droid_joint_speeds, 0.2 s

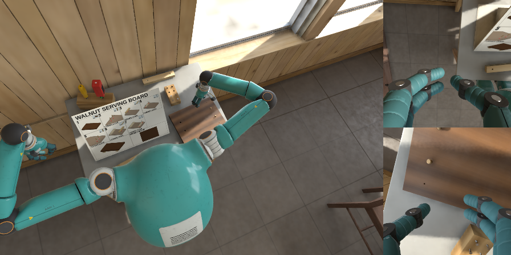R joints 65 103 -39 127 97 -79 -72, 397 -354 85, 2 0 -100, -47 88 -1, 48, tips 0 -33 146, 12 32 147, -12 32 147. L joints 132 126 -67 124 -56 116 -54, 281 413 308, 1 0 -100, 0 -100 0, 8, tips 0 13 146, 12 -12 147, -12 -12 147. Torso joints 374. Base. Camera -176 67 1359, 32 -22 -92, -38 -92 9

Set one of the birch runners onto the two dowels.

[0.48, -0.66, -0.17, -0.44, -0.21, -0.46, -0.61, 0.62, 0.000, 0.000, 0.000, 0.000, 0.000, 0.000, 0.000, 0.000, 0.000, -0.01, 0.01, -0.01, 0.01, -0.01, -0.01, -0.01, 0.93, 0.000, 0.000, 0.000, 0.000, 0.000, 0.000, 0.000, 0.000, 0.000, 0.004, 0.000, 0.000, 0.00]
